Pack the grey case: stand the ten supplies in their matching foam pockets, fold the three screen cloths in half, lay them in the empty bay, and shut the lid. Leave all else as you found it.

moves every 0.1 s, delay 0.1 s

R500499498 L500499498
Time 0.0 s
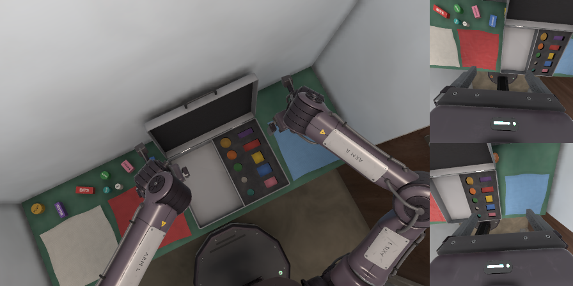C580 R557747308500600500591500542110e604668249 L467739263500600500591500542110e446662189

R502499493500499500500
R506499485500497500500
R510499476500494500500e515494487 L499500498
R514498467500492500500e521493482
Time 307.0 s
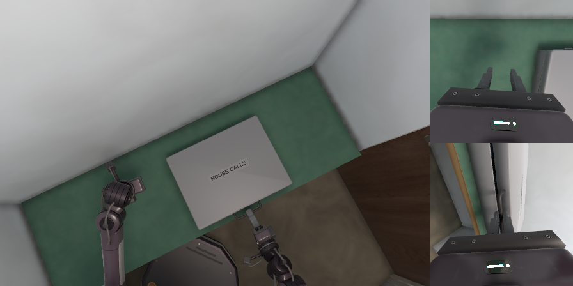C580 R531809242460541582482409537008e594724150 L429794265494598517594500535039e426769171

R500506499
R500507499
R500507499
R500507499
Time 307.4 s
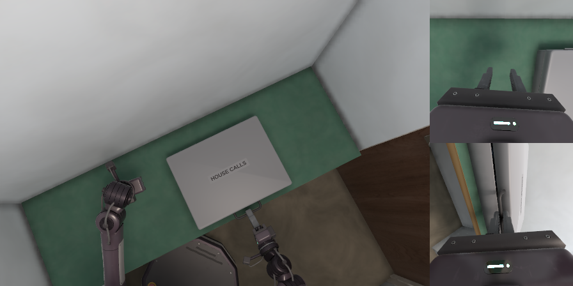C580 R531810242460541582482409537008e594724150 L429794265494598517594500535039e426769171

R500507499
R500507499
R500507499
R500507499
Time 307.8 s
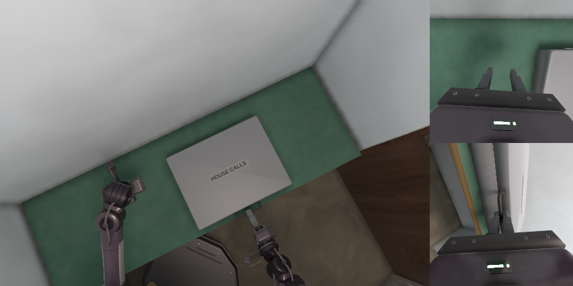C580 R531811242460541582482409537008e593725151 L429794265494598517594500535039e426769171

R500508499
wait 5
R500506499
R500505499
R500503499
R500502499
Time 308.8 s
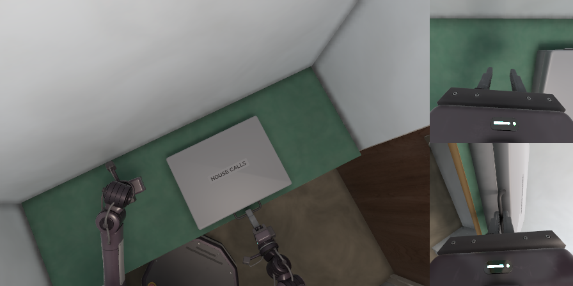C580 R531811242460541582482409537008e593725151 L429794265494598517594500535039e426769171

R500501499
hold
R500500498
R500499498
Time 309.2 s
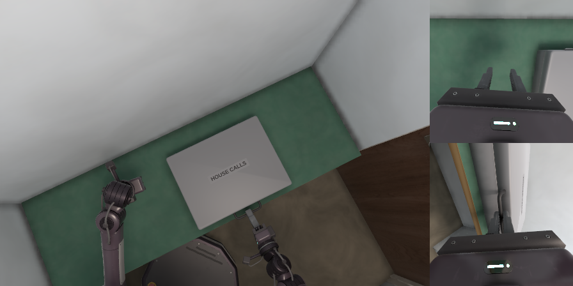C580 R531811242460542582482409537008e594725150 L429794265494598517594500535039e426769171

hold
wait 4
R500499498500500500513
hold
hold
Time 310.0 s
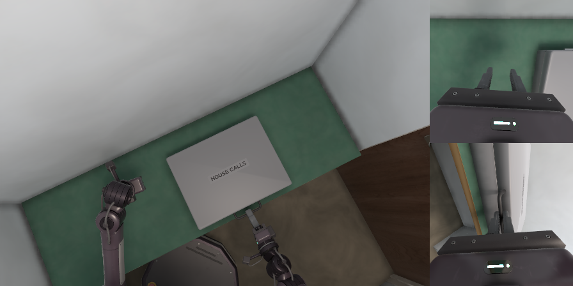C580 R531811242460542582482409538008e594724150 L429794265494598517594500535039e426769171

hold
R500499499
hold
R500499498
